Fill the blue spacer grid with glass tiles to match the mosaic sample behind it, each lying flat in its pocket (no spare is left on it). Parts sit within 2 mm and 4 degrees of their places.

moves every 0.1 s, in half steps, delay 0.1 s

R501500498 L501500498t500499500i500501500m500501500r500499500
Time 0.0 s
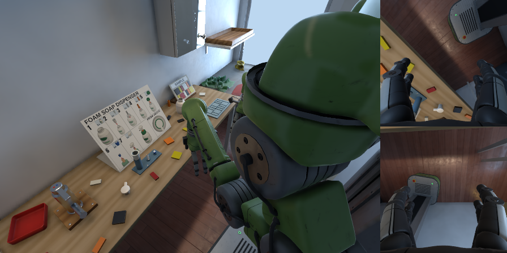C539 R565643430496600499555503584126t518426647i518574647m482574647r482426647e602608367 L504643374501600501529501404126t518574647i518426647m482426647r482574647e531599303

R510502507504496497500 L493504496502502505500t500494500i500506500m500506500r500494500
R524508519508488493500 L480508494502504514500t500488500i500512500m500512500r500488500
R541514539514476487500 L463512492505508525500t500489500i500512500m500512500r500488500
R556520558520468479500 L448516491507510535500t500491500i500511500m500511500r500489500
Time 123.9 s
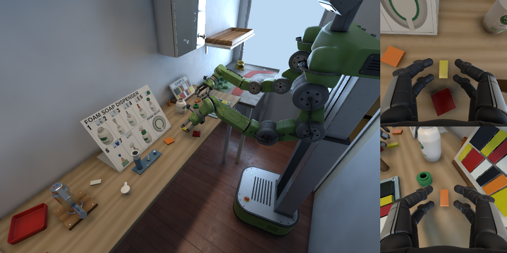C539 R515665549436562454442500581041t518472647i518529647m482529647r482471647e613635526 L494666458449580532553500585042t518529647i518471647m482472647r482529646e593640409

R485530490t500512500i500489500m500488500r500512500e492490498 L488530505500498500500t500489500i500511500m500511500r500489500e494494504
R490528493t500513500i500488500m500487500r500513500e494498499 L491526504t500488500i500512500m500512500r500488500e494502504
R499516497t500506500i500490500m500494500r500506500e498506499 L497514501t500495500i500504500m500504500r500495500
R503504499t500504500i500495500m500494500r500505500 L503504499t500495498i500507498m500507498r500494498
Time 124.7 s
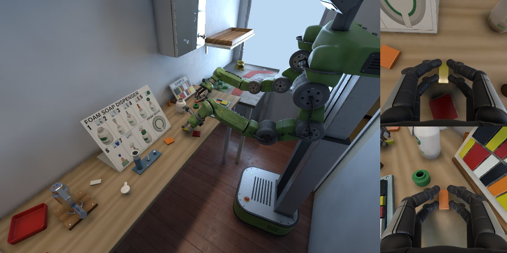C539 R513670547435561454442500581011t518487646i518514646m482518647r482483647e612634526 L492671459449580531552500585005t518511644i518491643m482483646r482517646e593639410

Li500501500
Rm500494499r500505499
Rr500506499
Rm500493498 Li500501500
Rr500507498
Rm500492498 L501500498
Rm500491497r500508498 L503484499
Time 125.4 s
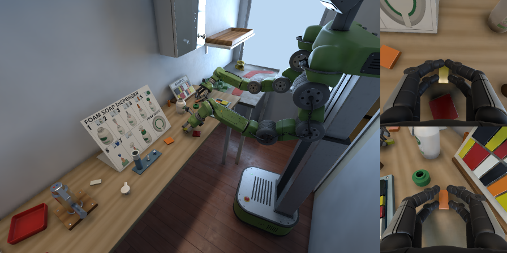C539 R513670548436561454442500581012t518486647i518514646m482517648r482483648e612634526 L492671459449580531552500585000t518509643i518494642m482483646r482517646e592639410

L504464500
Rm500490497r500509497 L509440500501500503500
Rr500510497 L518424505503500504500
L543420522503502504500
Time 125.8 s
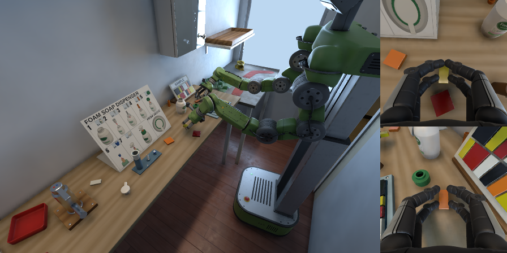C539 R513670548436561454442500581012t518486647i518514646m482517648r482483648e612634526 L493661459448579532552500585000t518509643i518494642m482484646r482517646e592637410

Rm500489496r500511497 L566428538503502504500
Rm500488496r500511496 L584448552
Rr500512496 L594468562
L598484568499502497500
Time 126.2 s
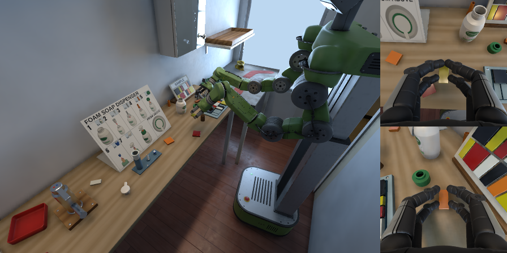C539 R513670547436561454442500581012t518486647i518514646m482517647r482483647e612634526 L508648468446577533553500585000t518509643i518494642m482484646r482517646e598634410

Rm500487495r500513496 L598494568498502495500
Rm500486495 L597500570495502493500
Rr500513495e500498500 L596508572494502490500e508494520
Rm500486495r500514495 L591522572493502487500
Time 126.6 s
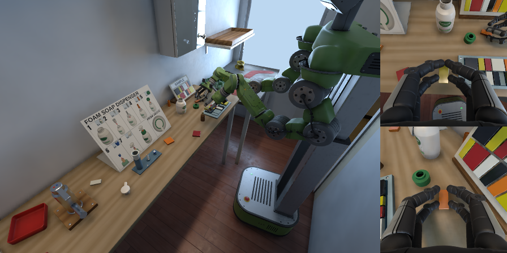C539 R513670547436561454442500581012t518486647i518514646m482517647r482483647e612634526 L529646484449580532554501584000t518509643i518494642m482484646r482517646e604632411

Rm500485494 L582536569492502485500
Rr500515495 L551550553494502486500
Rm500484494r500515494 L521560533495502488500
Rr500516494 L502552517
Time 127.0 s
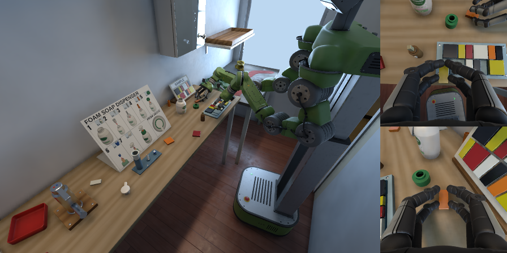C539 R513670547436561454442500581012t518486647i518514646m482516647r482483647e612634526 L543656497457586527554500584000t518509643i518494642m482484646r482517646e605631417

Rm500484494 L495536506
Rm500483494r500517494 L496518500
Rm500483493r500517493
hold
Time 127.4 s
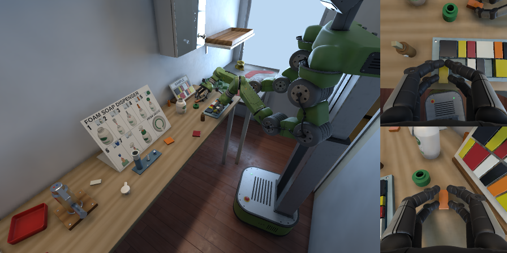C539 R513670547436561454442500581012t518486647i518514646m482516647r482483647e612634526 L543662498459587527555500584000t518509643i518494642m482484646r482517646e604633418

Rm500482493r500518493
L500502500
Rr500519493 L494514504
Rm500481492r500519492 L487526507
L488524505
Rm500480492r500520492 L495516502500500500500
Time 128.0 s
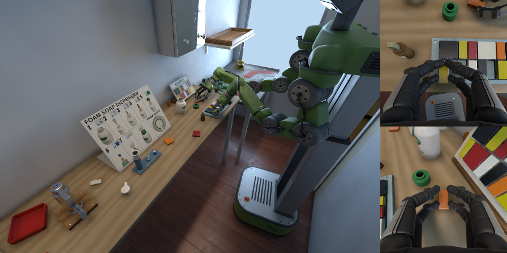C539 R513670547436561454442500581012t518486647i518514646m482516647r482484647e612634526 L541665499459587527555500584000t518509643i518494642m482484646r482517646e603634418

L498512499
Rr500521492 L501510498
Rm500479491r500521491 L501506498
hold
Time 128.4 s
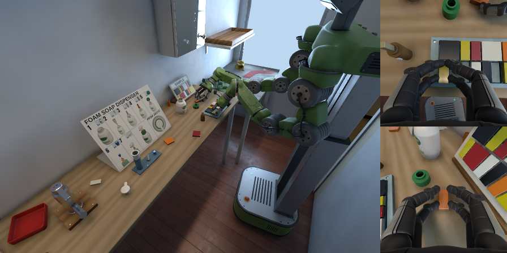C539 R513670547436561454442500581012t518486647i518514646m482516647r482484647e612634526 L540668500459587527555500584000t518509643i518494642m482484646r482517646e603635419

Rr500522491
Rm500478491
hold
Rr500523490 Lt500503501i500497501m500508498r500492498
Rm500477490 Lt500509502i500489503m500500499r500500499
Rr500524490 Lt500513503i500484504m500495501r500505501
Lm500494501r500506501
Rr500524489 Lm500494501r500505501
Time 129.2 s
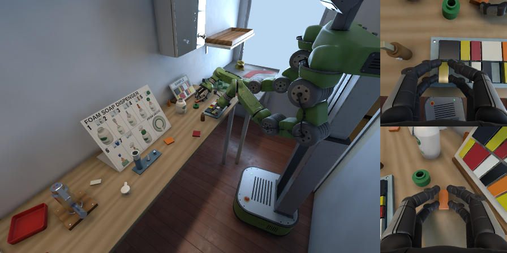C539 R513670547436561454442500581012t518486647i518514646m482516647r482484647e612634526 L541668500459587527555500584015t518517645i518485645m482482646r482519646e603635419

Rm500476490r500525489
hold
Rm500476489
Rm500475489r500526488 Lr500499500
hold
R503502499t500502500i500498501m500486495r500515495 L501498498t500503500i500496500m500496500r500503500
R503486499t500504499i500496499m500491497r500509497 L501486498t500509500i500491500m500490500r500509500
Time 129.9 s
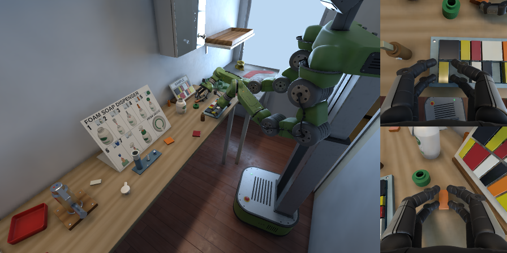C539 R513670547436561454442500581012t518486647i518514646m482516647r482484647e612634526 L541668500459587527555500584028t518522647i518478646m482477647r482522646e603635419

R504466500501502498500t500507498i500491497m500488496r500512496 L501470494t500514500i500486500m500486500r500514500
R506438501501508498500t500508496i500488494m500484493r500516493 L499454484501496503500t500515500i500484500m500485500r500516500
R512422499504516497500m500484494 L494448468504494506500m500490500r500511500
R527432487505532494500t500496502i500505503m500494499r500506499 L481454445508488511500m500495500
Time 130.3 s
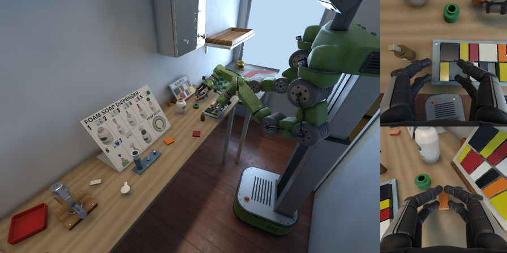C539 R513663548435562456444500583000t518493645i518507644m482516647r482483647e613633525 L540663499458587527554500584054t518536647i518465647m482464647r482535647e603633418

R544452471505546489500m500493499r500507499 L470466424508482515500t500502500
R556470461505552487500t500496502i500505503m500492499r500508499 L463478414509480518500
R563482460503554486500m500491498r500510498 L461488415510480521500
R566492460501554485500m500490497r500511497 L460498416507478522500
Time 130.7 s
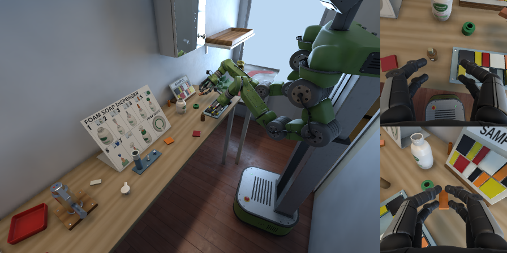C539 R522652544430568480472500596005t518489647i518511647m482517648r482483648e624637513 L534655484447580527544499590066t518541647i518459646m482459647r482541647e608634409

R568498459501554485500m500489496r500512496 L458500415507478522500
R575502455498554486500m500488496r500512496 L458504415507478522500
R580504453497552485500m500487495r500513495 L457508417504480522500
R585508449497552485500m500486495r500514495 L455516421504480522500
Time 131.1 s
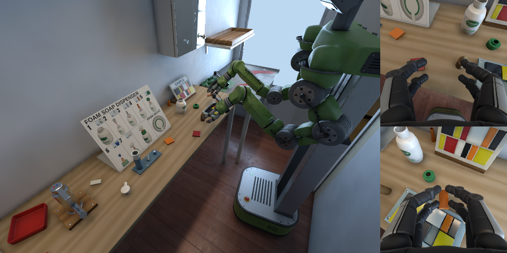C539 R537651536435576508513500599007t518488647i518511647m482517649r482483649e638640499 L524654465431570522529499596066t518541647i518459646m482459647r482541647e615638399

R586516450496552487500m500485494r500515494 L456526428503480520500
R576526458495544488500m500484494r500516494 L463538450502486514500
R559534468496532491500m500483494r500517494 L471544474500492509500
R534540482496518494500m500482493r500517493 L480540492500496504500
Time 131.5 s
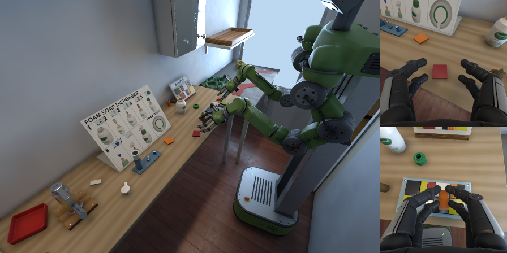C539 R555654526449581528548501588007t518488647i518511647m482517648r482484648e653639491 L514659450421559514517500599066t518541647i518459646m482459647r482541647e621642394

R513536493r500518493 L487528498
R503522499m500481492r500519492 L496516500
R501508498501500498500m500480492r500520492
Rm500479491r500521491
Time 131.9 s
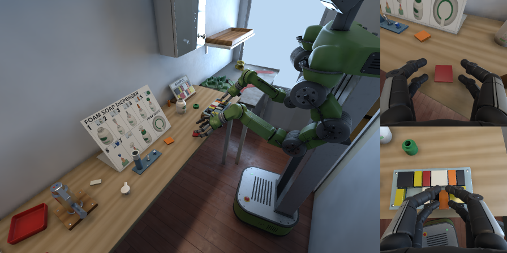C539 R559661524453583530555501583007t518488647i518511647m482516648r482484648e658640490 L511665449419558512515500599066t518541647i518459646m482459647r482541647e621644395

Rm500478491
R502500501501500503500m500477490r500522490 L500502500t500497500i500503500m500503500r500497500
R499502502507500508500m500477489r500523490 L493516501t500492500i500508500m500508500r500492500
R499506502511500514500m500476489r500523489 L486530502t500488500i500512500m500512500r500488500
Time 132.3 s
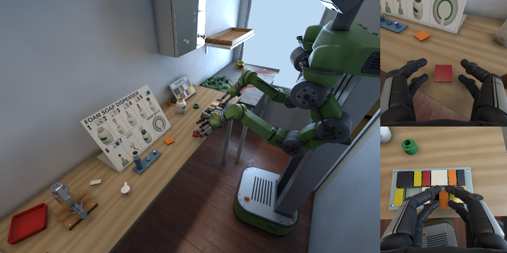C539 R559661524453583531555500583007t518488647i518511647m482516648r482484648e658640490 L511666449419558512515500599065t518540647i518459646m482460647r482540647e621644395

R497508501508500511500m500475488r500524489 L490524502t500488500i500512500m500512500r500488500
R495510502m500475488r500525488 L498514499t500488500i500512500m500512500r500488500
R494514504m500474488 Lt500498499i500503499m500504499r500496499
R495516504m500473487r500526487 Lt500498498i500505498m500509497r500492497
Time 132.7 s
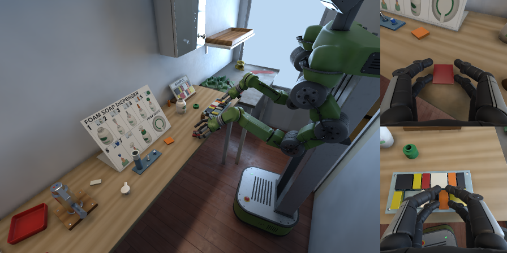C539 R558662525448578535555499583007t518488647i518511647m482516648r482484648e661642489 L509670450419557512515500599037t518526647i518473647m482470647r482530647e620645396

R496514503r500527487 Lt500496498i500508497m500513496r500487496
R497508501m500472486r500528486 Lr500486497
R499504502m500471486 Lr500487497
R499502502m500471485r500529486
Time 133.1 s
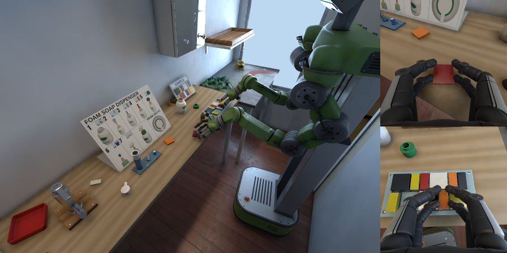C539 R557665526448578535555499583007t518488647i518511647m482516648r482484648e661643489 L508670449419557512515500599025t518521645i518480644m482471646r482529646e620645396

Rm500470485r500530485
Rm500469484
Rr500531484
Rm500468483
Rm500467482r500532483
Rt500498500i500502500m500468483r500531483
Rt500493500i500508500m500474484r500526485
Rt500487500i500513500m500480486r500519487
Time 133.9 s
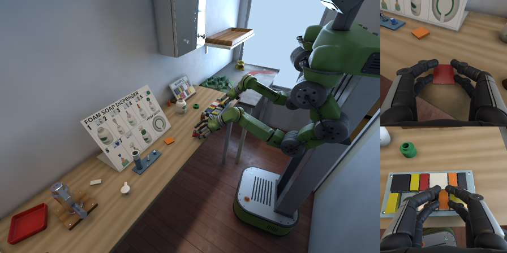C539 R557665526448578535555499583009t518487647i518512647m482516648r482484647e661643489 L509670449419557512515500599022t518520645i518482643m482471646r482529646e620645396

R500500500t500487500i500514500m500485487r500515488
Rm500487490r500513490
Rm500489493r500511492
Rm500491495r500510494
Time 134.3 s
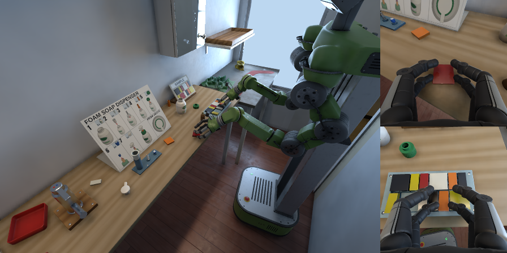C539 R557665526448578535555499583037t518473647i518526647m482516642r482483643e661643490 L509670449419557512515500599022t518520645i518482643m482471646r482529646e620645396

Rm500493497r500508496
Rm500495499r500506498
Rm500497500r500504500
Rm500498501r500502501
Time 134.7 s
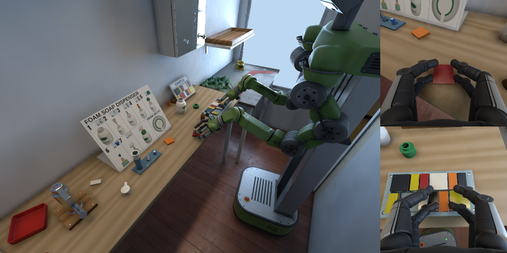C539 R557665526448578535555499583038t518473647i518527647m482517642r482483642e661643490 L509670449419557512515500599022t518520645i518482643m482471646r482529646e620645396

Rm500500501r500501501
Rm500501502r500499502
Rm500503502r500497502
Rt500497500i500502500m500507502r500493502
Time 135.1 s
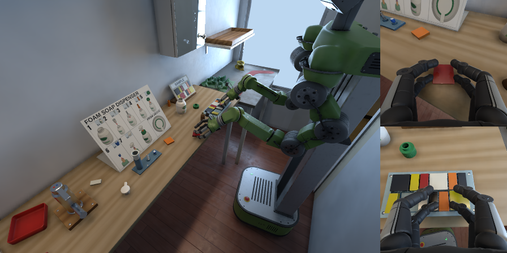C539 R557665526448578535555499583038t518473647i518527647m482519644r482481644e661643490 L509670449419557512515500599022t518520645i518482643m482471646r482529646e620645396

Rm500509502r500491502
Rt500498500i500502500m500508502r500492502
Rm500505501r500494501
hold
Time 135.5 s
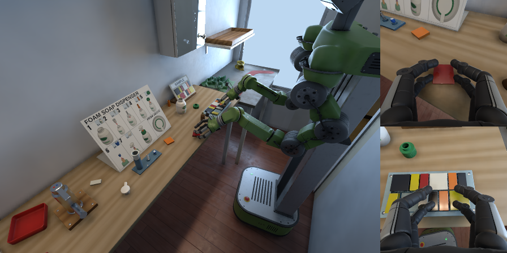C539 R557665526448578535555499583043t518470647i518529647m482528647r482473647e661643490 L509670449419557512515500599022t518520645i518482643m482471646r482529646e620645396

hold
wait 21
R500498500 L503500499
R501484498 L503484499
R501466498 L504462500
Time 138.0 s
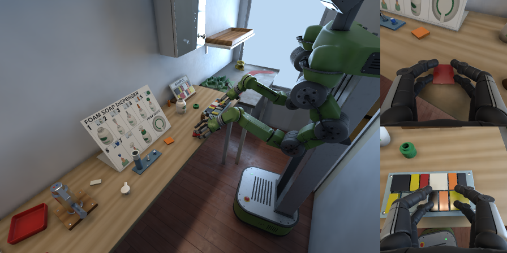C539 R557665526448578535555499583043t518470647i518529647m482529647r482470647e660643490 L509670449419558512515500599022t518520645i518482643m482471646r482529646e620645396

R500442500 L509436505
R501424503 L516420513499502497500
R495408509 L532416534498508495500
R486398518501500503500 L549422559498514490500
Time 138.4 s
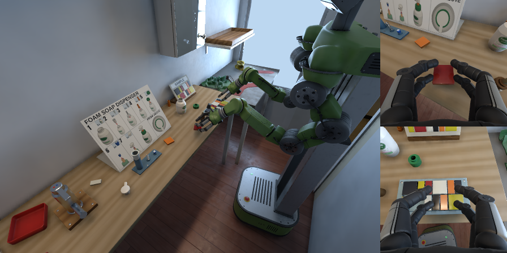C539 R557651526448578535555499583043t518470647i518529647m482529647r482470647e657640490 L511656452420559513516500599022t518520645i518482643m482471646r482529646e619642396

R475402532503500504500 L563444579497518487500
R465412550504498506500e424480526 L571466593497522485500
R460432569504498509500e424492530 L572482600495524484500
R456456585508498511500 L571492602495524484500
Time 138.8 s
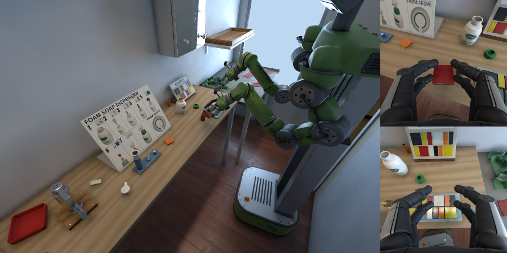C539 R550631535445575536555500584043t518470647i518529647m482529647r482470647e643633494 L525645469428566523530500595022t518520645i518482643m482471646r482529646e614638400

R459484593509496514500 L573500603495524484500
R467514595510496516500 L574508601495524484500
R480554573508498515500 L571518602495522484500
R492586546506498510500e516526499 L563532596494522486500e484496557
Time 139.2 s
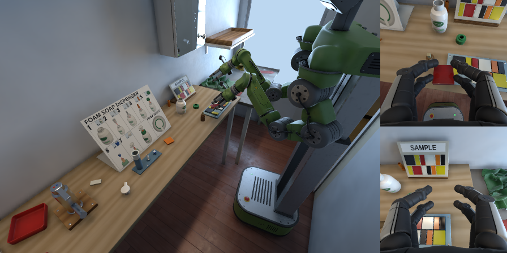C539 R541629555437568539553500585043t518470647i518529647m482529647r482470647e633634501 L541646492441575530546500589022t518520645i518482643m482471646r482529646e609634409

R497590523505498507500 L539548572495516488500
R498578508 L516560544496510494500
R497558501 L502554521
R496538498 L496538507503502499500
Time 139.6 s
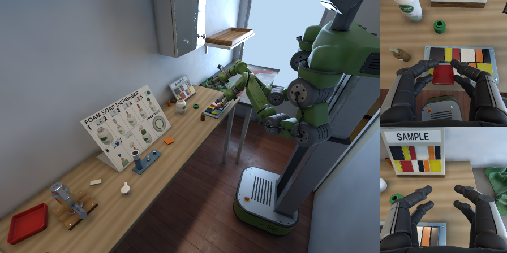C539 R540647560434564539552500586043t518470647i518529647m482529647r482470647e639641500 L548657506449580532554501584022t518520645i518482643m482471646r482529646e607634418

R498518499 L496520500
R501506498
hold
hold
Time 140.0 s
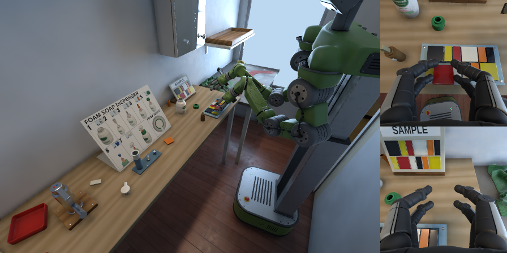C539 R539650561434564540552500586043t518470647i518529647m482529647r482470647e640642499 L547661506449580533555500584022t518520645i518482643m482471646r482529646e607636418

hold
Re491510504 L494506504499500497500
L486514509
L487518507501502498500
L492518503
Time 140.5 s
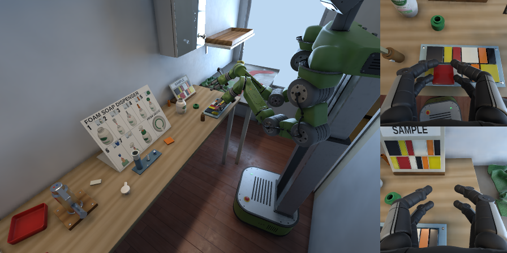C539 R539650561434564540552500586043t518470647i518529647m482529647r482470647e640643499 L546662508450580533555500584022t518520645i518482643m482471646r482529646e606636419

L498514499500500500500
R502498496 L500508500
L500504500
L497502501
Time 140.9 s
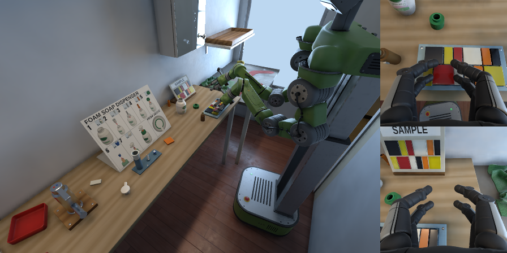C539 R539650561434564540552500586043t518470647i518529647m482529647r482470647e640643499 L545665508451580533555499583022t518520645i518482643m482471646r482529646e605636420

hold
hold
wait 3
Lt500502500i500497501m500509498r500490498
Lt500508501i500490502m500502499r500498499
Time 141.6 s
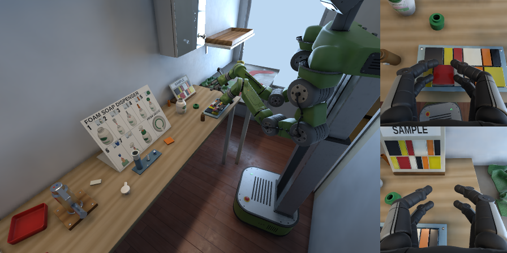C539 R539650561434564540552500586043t518470647i518529647m482529647r482470647e640643499 L544665509451580533555500583022t518520645i518482643m482471646r482529646e605636420

Lt500513502i500484503m500495500r500504500
Lt500512502i500486503m500494501r500505501
Li500491501m500493501r500505501
hold
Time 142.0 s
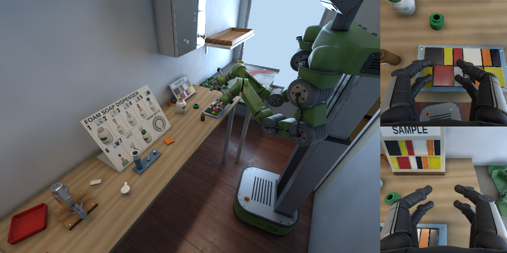C539 R539650561434564540552500586043t518470647i518529647m482529647r482470647e640643499 L544665509451580533555499583050t518533647i518467647m482469646r482533647e605636420

Lm500494501r500501500
Lm500495501
Lm500495501
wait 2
L502488496t500504500i500496500m500492500r500504500
L502470496t500510500i500490500m500485500r500510500
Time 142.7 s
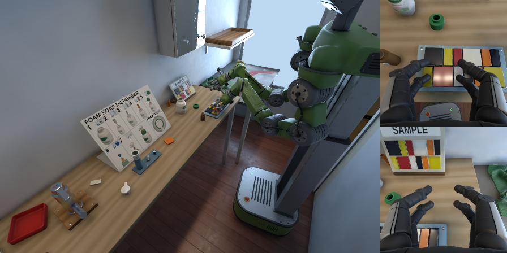C539 R539650561434564540552500586043t518470647i518529647m482529647r482470647e640643499 L544665509451580533555500583054t518535647i518465647m482464647r482535647e605636420

L505448496t500512500i500488500m500488500r500512500
L508432493m500495500
L518420487
L531416480
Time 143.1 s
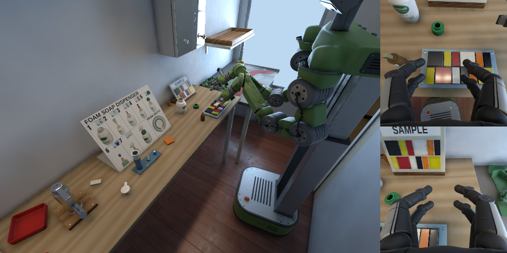C539 R539650561434564540552500586043t518470647i518529647m482529647r482470647e640643499 L545655508451580533555499583076t518546647i518454647m482451647r482546647e605633421

Re500498500 L551432466e513492489
L568456454
L568480454
L559492460
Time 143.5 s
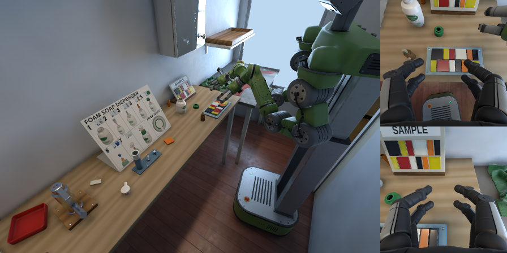C539 R539650561434564540552500586043t518470647i518529647m482529647r482470647e640643499 L555641502451580534556499583079t518547647i518453647m482452647r482547647e608631418

L540502471
L525506481
hold
L505502496
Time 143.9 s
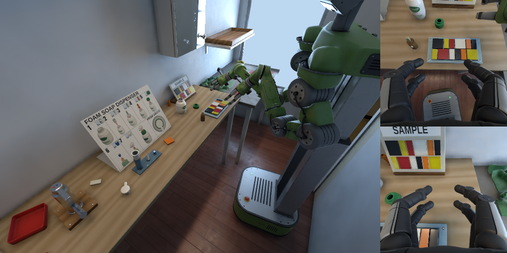C539 R539650560434564540552500586043t518470647i518529647m482529647r482470647e640643499 L564640495451580534555499583079t518547647i518453647m482452647r482547647e611631411

hold
hold
hold
hold
hold
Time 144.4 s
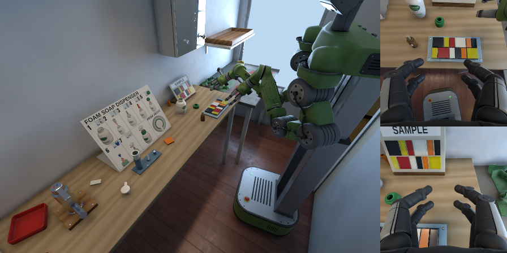C539 R539650560434564540552500586043t518470647i518529647m482529647r482470647e640643499 L565640495451580533555499583079t518547647i518453647m482452647r482547647e611631410

L503502499
hold
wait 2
R503482499t500495500i500505500m500506500r500495500e499484502 Le501492494
R505464503t500489500i500511500m500511500r500489500
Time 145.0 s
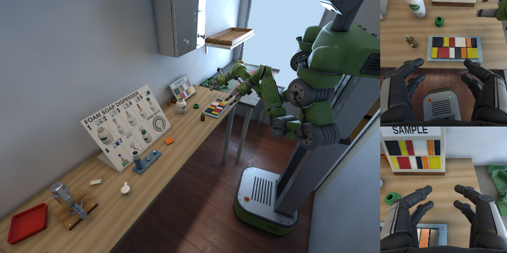C539 R539650561434564540552500586043t518470647i518529647m482529647r482470647e640643499 L565641495451580533555499583079t518547647i518453647m482452647r482547647e611631410

R513450514500498500500t500489500i500512500m500512500r500488500
R523446530r500492500
R535456559502496501500 L501498498
R547474583
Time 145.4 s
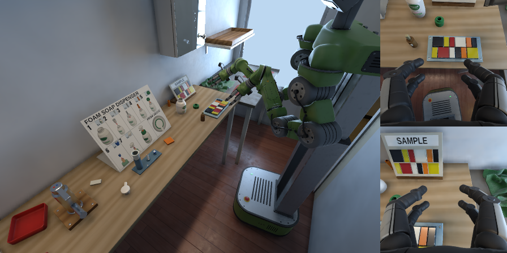C539 R542641564434564539551500586065t518459647i518540647m482540647r482459647e638638501 L565641495451580533555499583079t518547647i518453647m482452647r482547647e611630410

R556482592498500499500
R559478591499504497500
R560482589499506497500
R558488588499506497500
